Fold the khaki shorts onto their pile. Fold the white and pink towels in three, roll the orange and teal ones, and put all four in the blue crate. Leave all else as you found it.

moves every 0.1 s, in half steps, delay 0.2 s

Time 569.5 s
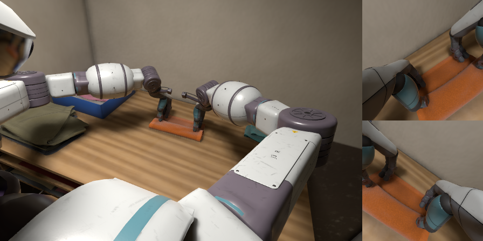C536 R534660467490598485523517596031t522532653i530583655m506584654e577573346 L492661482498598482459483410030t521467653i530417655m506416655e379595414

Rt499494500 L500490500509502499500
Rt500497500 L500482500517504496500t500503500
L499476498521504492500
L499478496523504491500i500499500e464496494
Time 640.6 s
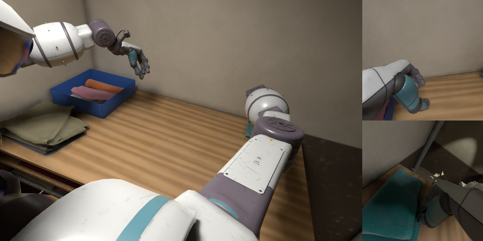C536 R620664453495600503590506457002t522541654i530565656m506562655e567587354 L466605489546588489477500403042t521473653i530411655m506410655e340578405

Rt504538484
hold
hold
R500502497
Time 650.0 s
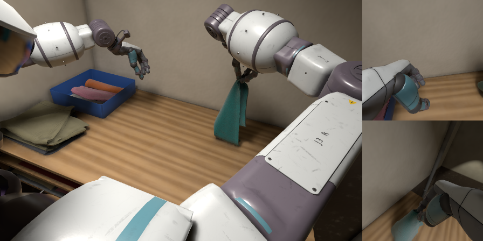C536 R570582451510596526599493487000t523545653i531565655m504557653e585543337 L466605489546588489477500403042t521473653i530411655m506410655e340578405

R482452513493490490500 L500500500499500496500
R477440516492486489500e473450514 L500500500499500496500
R476438517491484487500e466430511 L500500500499500496500
R476440517491484487500e465434513 L502502496498500494500
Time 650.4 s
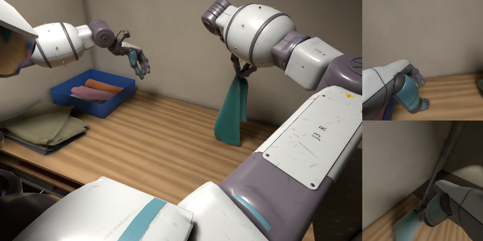C536 R568576453513596524599488492000t523546653i531565655m504557653e582540339 L466605489547588489477500403042t521473653i530411655m506410655e340579405

R477446516489484488500e469452512 L502502496498500494500
R482456515489482488500 L503504498498500494500
R482460515489482488500
R483466514489482491500 L504500499498500494500
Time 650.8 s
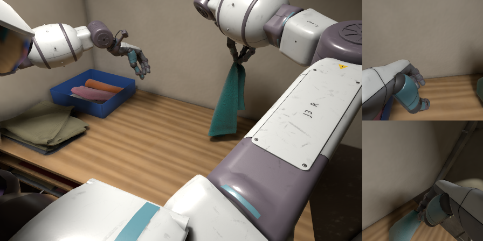C536 R563564456519596519598479505000t523546653i531565655m504557653e575527341 L467605489550586488477500403042t521473653i530411655m506410655e339580404

R482470513487482492500 L503500498498500494500
R482472513487482492500 L503500498498500494500
R482474513487480492500 L503498498498498494500
R485478513485480493500 L502500496497498492500
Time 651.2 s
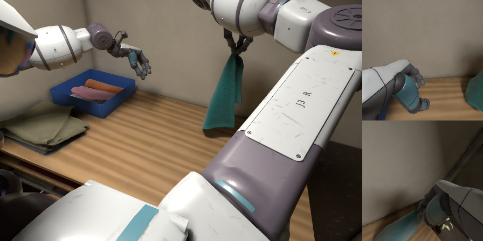C536 R559557459524596513594473519000t524546653i531565655m504557653e571523343 L468605489553583487477500403042t521473653i530411655m506410655e339581404

R485480513484480494500 L505500497499498491500
R484482512484482494500e480482507 L505500497500500493500
R486484512485482493500e480480507 L505500497498500494500
R485486510485480493500 L505496497500498493500
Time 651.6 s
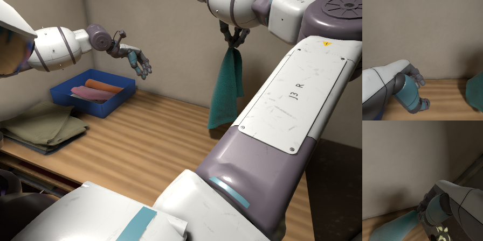C536 R556552461528596505589472536000t524546653i531565655m504557653e567519345 L469605488558580487478500402042t521473653i530411655m506410655e338582403

R487496509485480493500 L505506494497498492500
R488494511485480493500 L505502497497498492500
R488492511485482493500 L505496497500500493500
R488498511485482493500 L505498497500500493500
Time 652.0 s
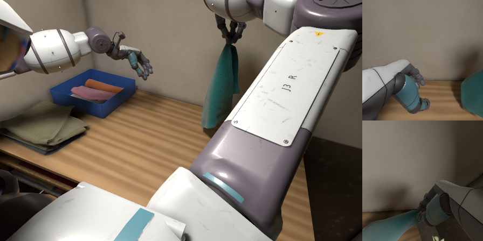C536 R553550463532595499583472549000t524546653i531565655m504556652e563517347 L470605487561578487479500402042t521473653i530411655m506410655e337583402

R487498509487482492500 L504498495498498494500
R489496508484480492500 L505498497498498494500
R490496510484480492500 L505500497500498493500
R490500510485482493500 L505502497500498493500
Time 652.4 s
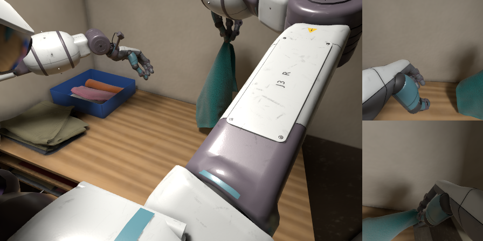C536 R551548465539592493573474564000t524546653i531565655m505556652e561515348 L471604486566574486479500402042t521473653i530411655m506410655e336584401

R490502510485482493500i497475488 L505502497497498492500
R491500509486482490500e490490503 L505498497497500492500
R490498507486480490500 L505500497498500494500e494502499
R489500505487480492500 L504500495498498494500
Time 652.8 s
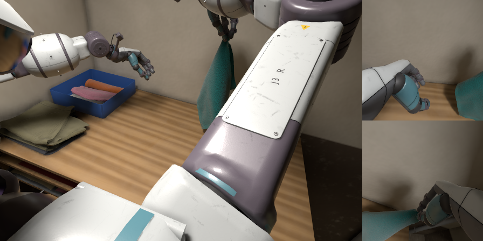C536 R549548467546588488562478576000t524546653i531565655m505556652e559515349 L472604486570571486481500402042t521473653i530411655m506410655e336586401

R491492504487480492500 L505490497500498493500
R492502503487482492500e499508506 L505504494498498494500
R493506505489480491500e507512503 L507504495500498493500
R493500505490480493500e508504497 L506498498500500493500
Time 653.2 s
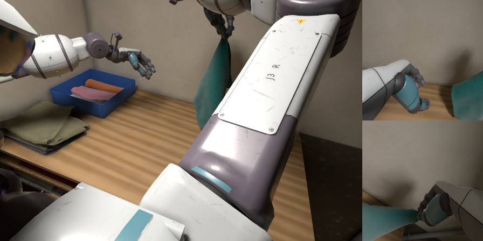C536 R547547468553583487549483586000t524546653i530566655m505556652e557513350 L473603485573567486482500402042t521473653i530411655m506410655e335586400

R494504502490480493500 L505504497498500494500
R493500500490480493500 L507500495498498494500
R493500500490478493500 L505498494500498493500
R493502500490478493500 L505498494500500493500
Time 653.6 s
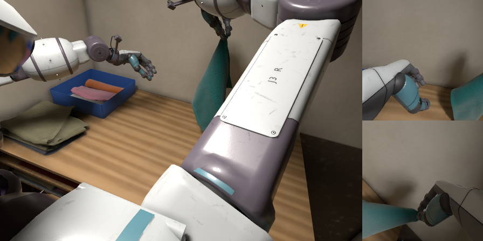C536 R546548469560579488535487593000t524546653i530566655m505556652e558514349 L475604484576563486482500402042t521473653i530411655m506410655e334588400

R494504499493478493500t502535484 L505500497498500494500
R494502499493478493500 L506500498498500494500
R496504501491478491500 L508502497498498494500
R496502501491476491500 L507500495500498493500
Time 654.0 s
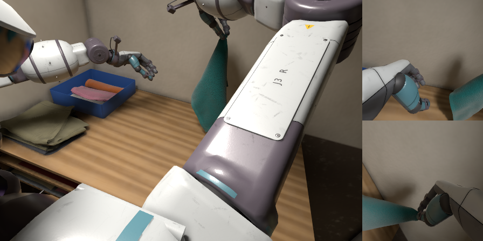C536 R545548469566575492521492597000t524547653i530566655m505556652e560514348 L476603483579560486483500402042t521473653i530411655m506410655e334589399

R496504498493476493500e517498486 L507498495500500493500
R498502497495480493500 L505498497498500494500
R499502498497482495500 L507500495498500494500
R499504498496486498500
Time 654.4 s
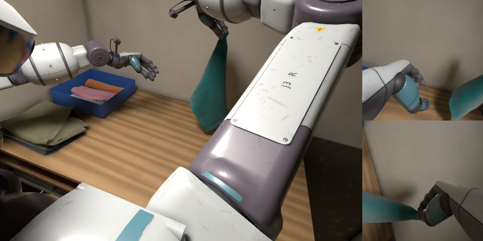C536 R544549469572569500502497600000t524547653i530566655m505556652e564514345 L478603482582556486484500401042t521473653i530411655m506410655e334591399

R500502500496492498500
R500500500499496498500
L500500500
hold
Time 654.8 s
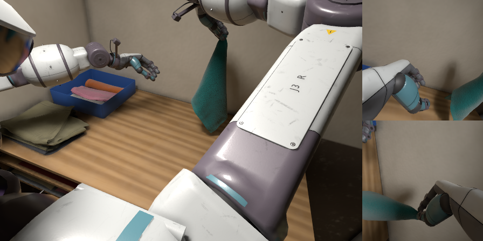C536 R544549469574567506492500600000t524547653i530566655m505556652e566514343 L479603482583553486484500401042t521473653i530411655m506410655e334592399

hold
hold
hold
hold
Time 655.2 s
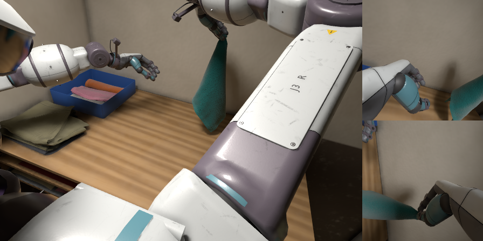C536 R544549469574567506492500600000t524547653i530566655m505556652e566515343 L479603482583553486484500401042t521473653i530411655m506410655e334592399

hold
hold
hold
hold
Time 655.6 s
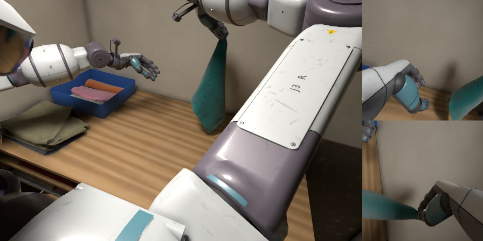C536 R544549469574567506492500600000t524547653i530566655m505556652e566515343 L479603482583553486483500401042t521473653i530411655m506410655e334592399

hold
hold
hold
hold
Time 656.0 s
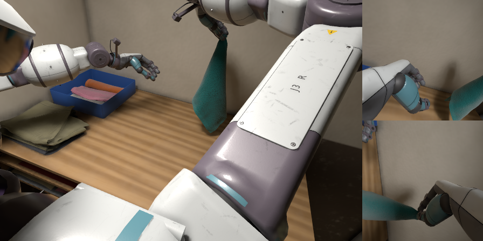C536 R544549469574567506492500600000t524547653i530566655m505556652e566515343 L479603482583553486483500401042t521473653i530411655m506410655e334592399

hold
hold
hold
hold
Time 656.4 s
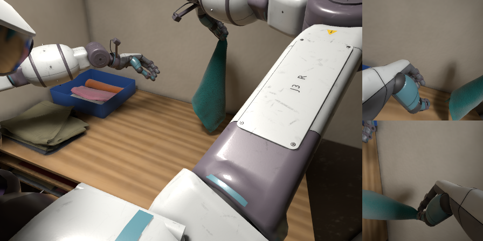C536 R544549469574567506492500600000t524547653i530566655m505556652e566515343 L479603482583553486483500401042t521473653i530411655m506410655e334592399

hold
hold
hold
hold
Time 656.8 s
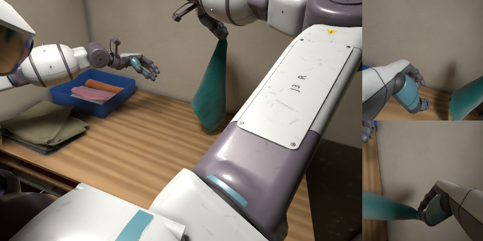C536 R544549469574567506492500600000t524547653i530566655m505556652e566515343 L479603482583553486483500401042t521473653i530411655m506410655e334592399

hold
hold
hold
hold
